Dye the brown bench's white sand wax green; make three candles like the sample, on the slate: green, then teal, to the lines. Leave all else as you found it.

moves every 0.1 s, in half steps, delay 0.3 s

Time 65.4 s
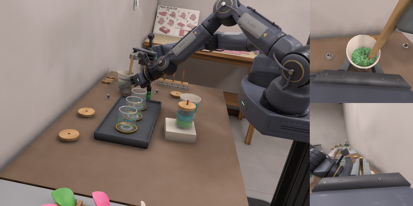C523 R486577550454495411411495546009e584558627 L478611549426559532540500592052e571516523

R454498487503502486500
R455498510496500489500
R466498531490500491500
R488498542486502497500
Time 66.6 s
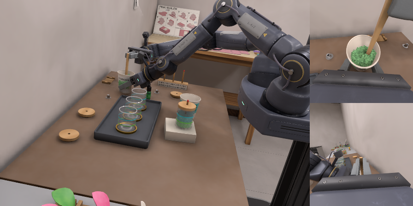C523 R483577553455492411411500546009e583560626 L478611549426559532540500592052e571516523

R475500455512500492500
R462498471507500489500
R454498487503500486500
R455498510497500487500
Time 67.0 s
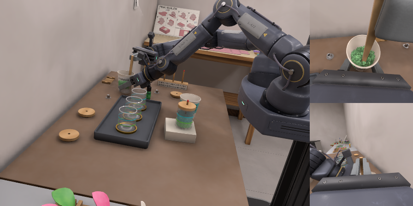C523 R484577544455501411411495545009e580555624 L478611549426559532539500592052e571516523

R466498531490502490500
R488498544486502497500
R510498545485500505500
R530496540488500509500
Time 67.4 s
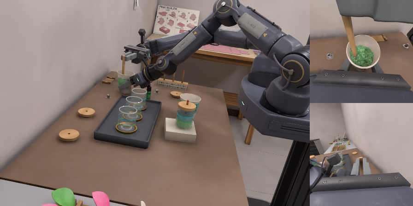C523 R475577544455506411411503545009e573552618 L478611549426559532540500592052e571516523

R543498526493502513500
R554498506499500514500
R556498488503500515500e536504531
R537498465510500509500e517488516
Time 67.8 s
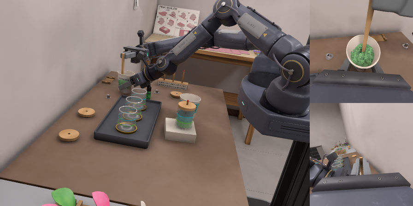C523 R477577553455495411411505545009e579558623 L478611549426559532540500592052e571516523

R512500449516500502500
R490500446517498496500
R473498457512500492500
R460498470507500487500
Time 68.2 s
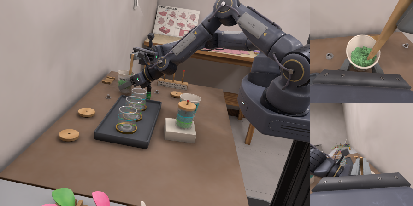C523 R486577549454495411411495546009e583557627 L478611549426559532540500592052e571516523

R454498487501500486500
R456496513494500488500
R466498531490502491500
R488498544486502497500
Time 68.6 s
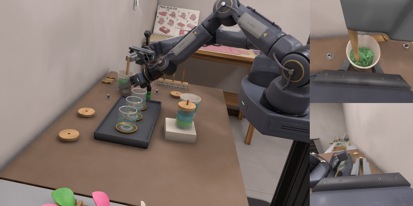C523 R481577542455505411411497545009e577552622 L478611549426559532539500592052e571516523

R512498546487502503500
R532498538490502510500
R543498526493500513500
R552498506499498514500
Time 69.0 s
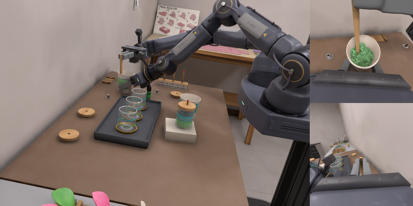C523 R474577548455502411411506545009e573553618 L478611549426559532540500592052e571516524

R554498488503500515500
R537498465510500510500
R513500450516500502500
R488498446516500493500
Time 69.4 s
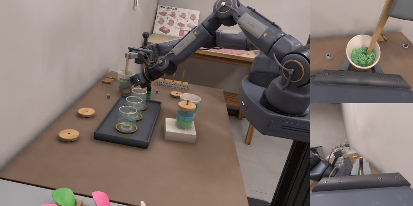C523 R483577553455493411411499545009e583559627 L478611549426559532540500592052e571515523

R473498457512500491500
R460498470507500487500
R456500486503500486500
R471498493
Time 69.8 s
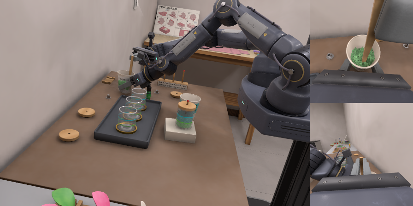C523 R484577544454501411411495545009e579553624 L478611549426559532539500592052e571515523

R488496497
hold
hold
hold
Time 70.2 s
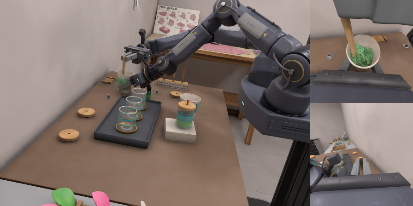C523 R477577542455507411411500545009e574550619 L478611549426559532539500592052e571516523

hold
R503498495
hold
R501496496
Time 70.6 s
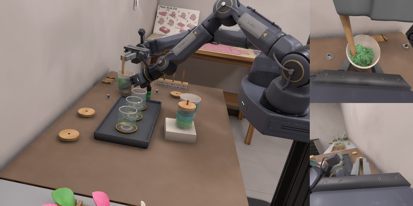C523 R476577542455507411411500545009e574550619 L478611549426559532540500592052e571516524

hold
hold
hold
hold
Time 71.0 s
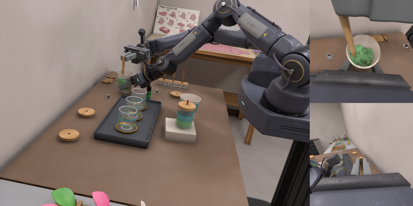C523 R477577542455507411411500545009e574550619 L478611549426559532540500592052e571516524

hold
R523498499499500506500
R544498504497500512500
R549498517494500515500
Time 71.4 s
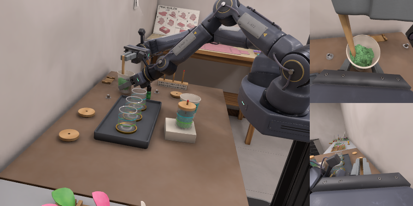C523 R476577542455507411411500545009e574550619 L478611549426559532540500592052e571516524

R540498530491500512500
R523498542486498507500
R507498549484498500500
R480500541489500493500
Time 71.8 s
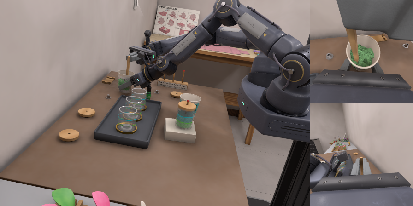C523 R484577544454501411411494546009e582555626 L478611549426559532540500592052e571516524

R456500521495500487500
R449498497504500484500
R455498480507500487500
R465496465510502490500
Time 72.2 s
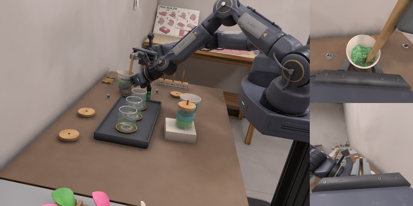C523 R483577553455492411411500545009e580558624 L478611549426559532540500592052e571516523

R480500454513500495500
R505498450514500501500
R527498455513500507500
R544498471506500512500
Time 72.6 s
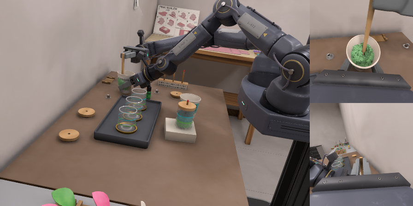C523 R474577550455500411411506545009e574554619 L478611549426559532539500592052e571516524

R550498495499500514500
R547498517493498515500
R538496531489498512500
R525498545487498505500
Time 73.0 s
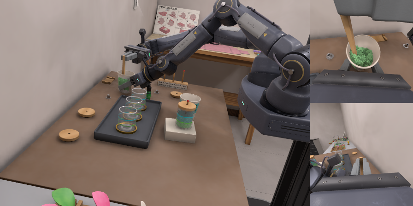C523 R478577542454506411411499546009e575551621 L478611549426559532539500592052e571516524

R507498551485500501500
R479498538489500493500
R457498519495500487500
R448498496504500484500
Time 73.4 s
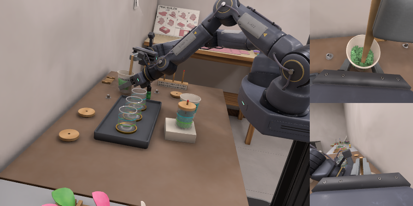C523 R486577549455495411411495545009e584559627 L478611549426559532540500592052e571516524

R453498479507500487500
R465498463510500490500
R482500455513500495500
R505498450514500501500
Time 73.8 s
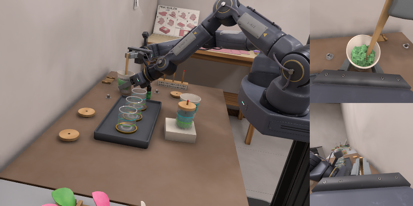C523 R477577552455496411411504545009e576556621 L478611549426559532539500592052e571516523

R529498455513500507500
R545498473505500513500
R550498495499500514500
R547498517493500513500
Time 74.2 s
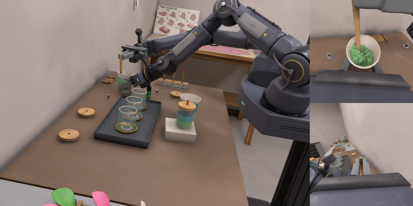C523 R475577544455506411411502545009e574551619 L478611549426559532539500592052e571516524

R538498531490498510500
R523498544487498505500
R505498550485498501500
R479498538489500493500
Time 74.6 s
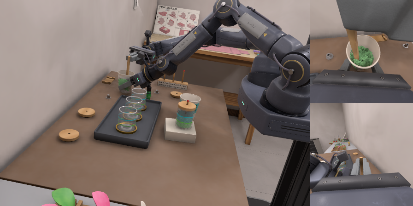C523 R483577543454502411411495546009e580554625 L478611549426559532540500592052e571516524

R457498519495500487500
R448498496504500484500
R453498481507500487500
R467498464510500490500 L502498498
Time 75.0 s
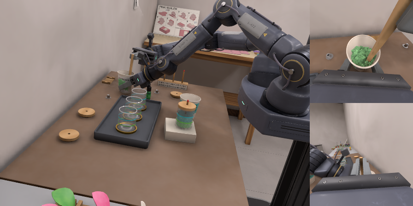C523 R483577553455493411411500545009e581559625 L478611549426559532540500592052e571516523

R482498453513502495500
R506498448514502501500
R529498455512500509500
R545498475505498513500
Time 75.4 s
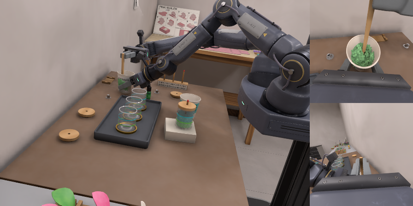C523 R474577549455502411411506545009e573553618 L478611549426559532539500592052e571516524

R552498496499498514500
R547498517493500513500
R538498531490500510500
R520498546487498505500
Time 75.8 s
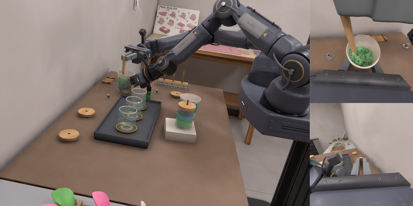C523 R478577542454506411411498546009e576552621 L478611549426559532539500592052e571516524

R504498552485498501500
R477498538489500493500
R457498517495500487500
R450498495504500484500
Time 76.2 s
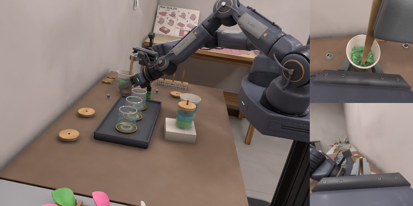C523 R486577548455496411411495546009e583558627 L478611549426559532540500592052e571516524

R453498479507500487500
R466498461512500491500
R480498452513500495500
R507498450514502501500
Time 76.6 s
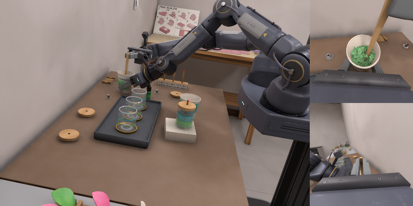C523 R477577552455496411411505545009e576556621 L478611549426559532540500592052e571516523

R530498458510500509500
R547498476505500513500
R552498496499498514500
R547498517493498513500e534522530
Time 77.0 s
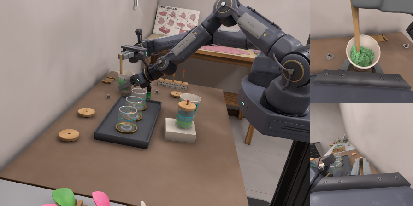C523 R474577545455505411411503546009e573552618 L478611549426559532539500592052e571516524

R537498529490498510500
R522498521492500506500
hold
hold
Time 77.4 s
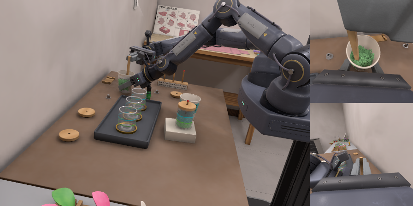C523 R484577544455500411411494545009e582556626 L478611549426559532540500592052e571516524

R500498498502500498500
hold
hold
hold
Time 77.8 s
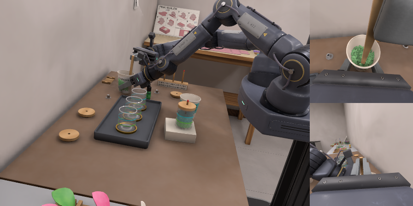C523 R486577546455497411411494545009e583557627 L478611549426559532540500592052e571516524

hold
R502500498
hold
hold
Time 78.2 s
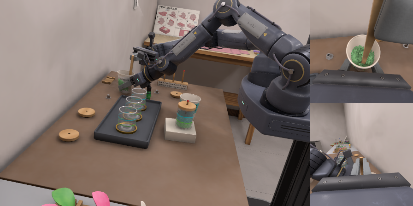C523 R486577546455498411411494545009e583557627 L478611549426559532540500592052e571516524

hold
hold
hold
R489498483505500495500
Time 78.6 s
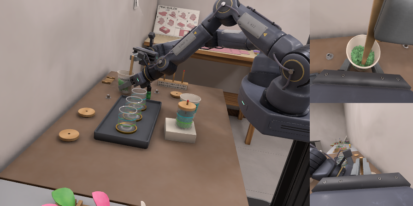C523 R486577546455498411411494545009e583557627 L478611549426559532540500592052e571516524

R474500469510500492500
R462498469509500488500
R454498485503500486500
R455498510497502487500
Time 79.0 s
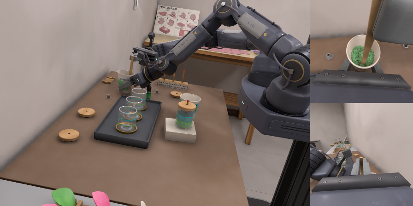C523 R484577544455500411411495545009e579554624 L478611549426559532540500592052e571516524

R464498531492502490500
R486498544486502497500
R510498545485500505500
R530498538488500509500
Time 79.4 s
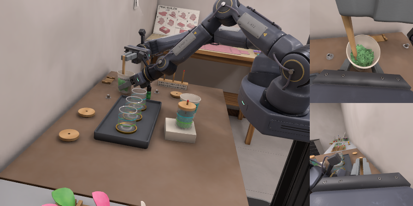C523 R476577543455506411411502545009e574551619 L478611549426559532540500592052e571516524

R543498528493500513500
R552498508499500514500
R555498492503500515500
R538498468510500509500
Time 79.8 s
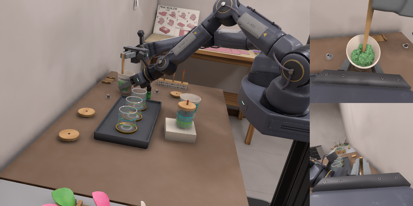C523 R476577552454497411411505545009e576556621 L478611549426559532540500592052e571516524

R515498450516500502500
R492498445515500495500
R475500455512500492500
R460498468507500487500
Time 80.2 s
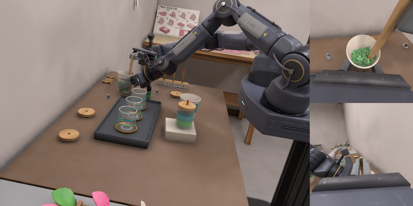C523 R486577550454495411411495546009e583557627 L478611549426559532540500592052e571516523

R452498485503500486500
R455498510497500487500
R466498531490500491500
R486498544486502497500
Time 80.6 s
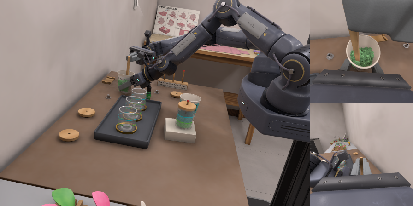C523 R481577542455504411411497545009e577552623 L478611549426559532539500592052e571516523

R510496545485502503500
R530496540488502509500
R543498526493500513500
R554498508499500514500
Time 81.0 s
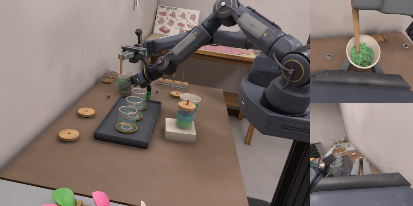C523 R474577549455501411411506545009e575554619 L478611549426559532540500592052e571516524

R555498492503500515500
R536500467510500510500
R514500448516498504500
R490498444517498496500
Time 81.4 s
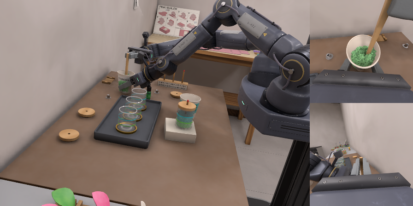C523 R482577553454493411411501546009e581558625 L478611549426559532540500592052e571516524

R475498455512500491500
R462498471507502487500
R454498487503500486500
R455498510497500487500
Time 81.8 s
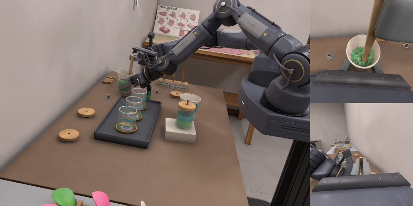C523 R484577544455501411411494545009e579553624 L478611549426559532539500592052e571516523

R464498531490500490500
R488498544484502496500
R510498547485502505500
R530498540490502510500
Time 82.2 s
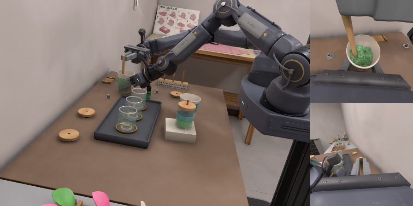C523 R475577544455506411411503545009e573551618 L478611549426559532540500592052e571516524

R544498524493500513500
R554498506499500514500
R556498490503500513500
R536498467510500509500
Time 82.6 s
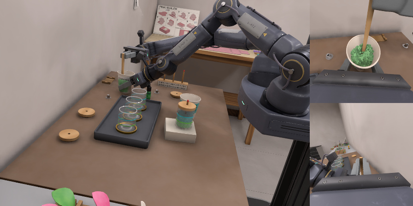C523 R477577553454496411411504545009e579557623 L478611549426559532540500592052e571516524

R513500450516500504500
R490498446515498495500
R474498453512500491500
R460498470507500487500
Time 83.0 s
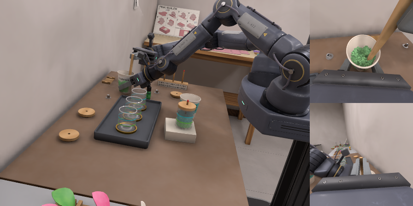C523 R486577549454495411411495546009e583557627 L478611549426559532540500592052e571516523

R454500487503500486500
R456496513494500488500
R465496529490502491500
R480498524
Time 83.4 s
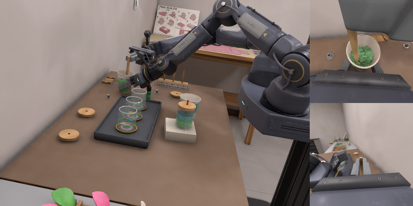C523 R479577542455506411411498545009e575551620 L478611549426559532539500592052e571516524

R494498509
R500498500500500500500
R502498498
hold
